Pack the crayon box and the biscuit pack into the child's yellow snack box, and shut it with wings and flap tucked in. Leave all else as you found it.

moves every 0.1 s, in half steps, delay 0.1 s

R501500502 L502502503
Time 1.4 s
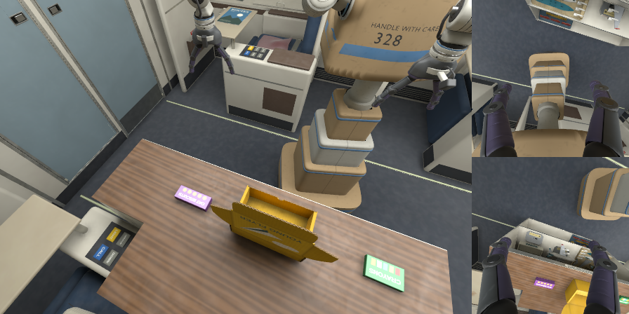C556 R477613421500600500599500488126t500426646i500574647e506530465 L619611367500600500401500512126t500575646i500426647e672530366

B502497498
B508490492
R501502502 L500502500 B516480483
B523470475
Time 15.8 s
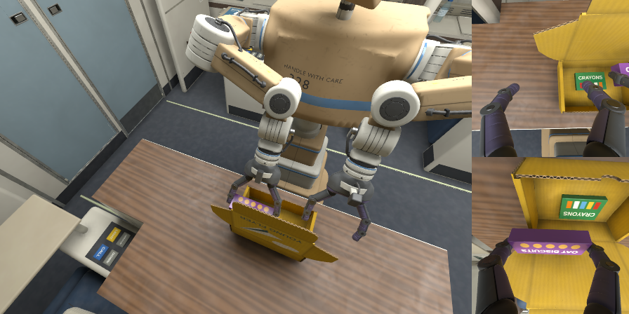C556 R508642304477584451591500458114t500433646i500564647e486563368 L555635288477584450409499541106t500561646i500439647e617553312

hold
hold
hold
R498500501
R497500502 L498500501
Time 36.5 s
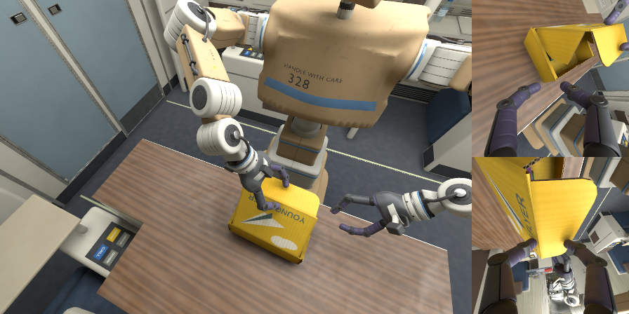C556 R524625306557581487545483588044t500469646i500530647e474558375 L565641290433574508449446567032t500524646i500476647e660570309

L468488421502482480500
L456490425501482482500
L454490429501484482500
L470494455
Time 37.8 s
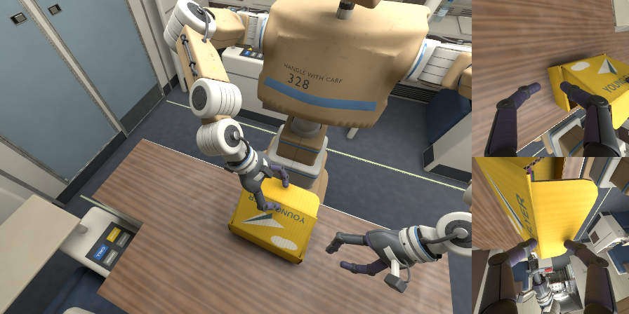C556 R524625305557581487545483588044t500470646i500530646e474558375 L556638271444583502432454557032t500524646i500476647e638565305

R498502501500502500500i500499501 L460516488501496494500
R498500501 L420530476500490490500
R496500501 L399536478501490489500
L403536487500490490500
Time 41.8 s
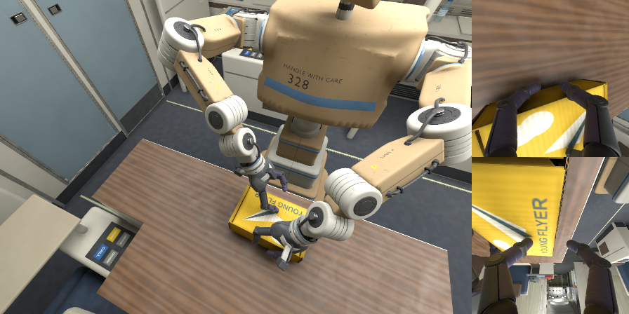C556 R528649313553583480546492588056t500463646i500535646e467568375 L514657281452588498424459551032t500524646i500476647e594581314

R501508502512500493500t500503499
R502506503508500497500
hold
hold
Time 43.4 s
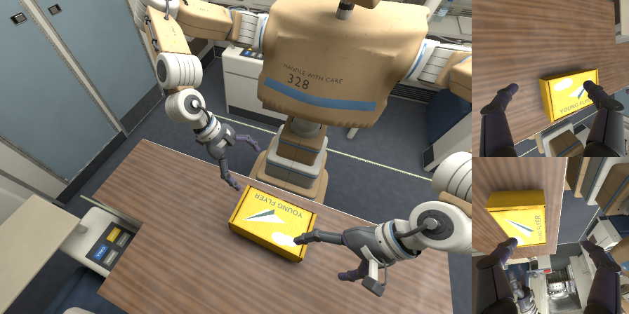C556 R501624330556581485546485588109t500436646i500563647e451554398 L548628268451587498425459551110t500564646i500437647e625559308

R463482524 L551478488
hold
hold
hold
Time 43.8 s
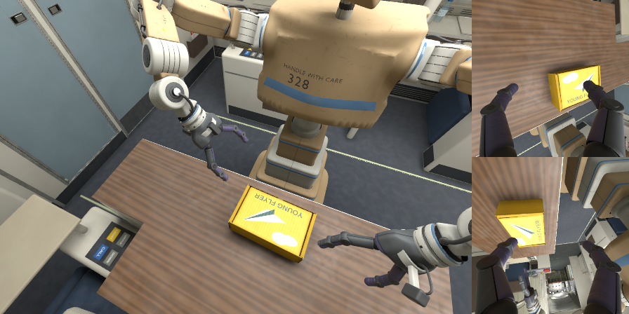C556 R496622333556581485546485588109t500436646i500563647e450553402 L554625266451587498425459551110t500564646i500437647e629557308

hold
hold
hold
hold
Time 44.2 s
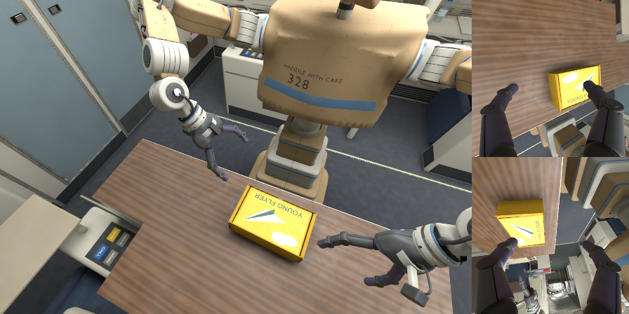C556 R496622333556582485546485588109t500436646i500563647e450553402 L554625266452588498424459551110t500564646i500437647e629557308

hold
hold
hold
hold
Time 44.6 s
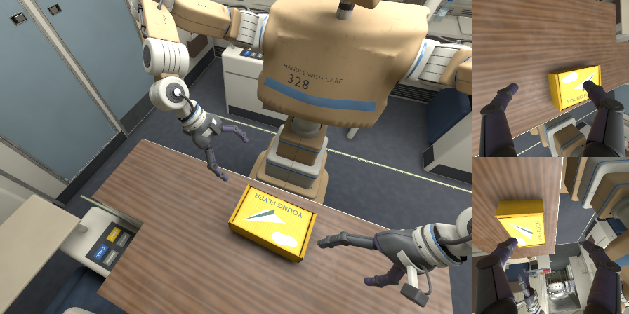C556 R496622333556582485546485588109t500436646i500563647e450553402 L554625266452588498424459551110t500564646i500437647e629557308

done
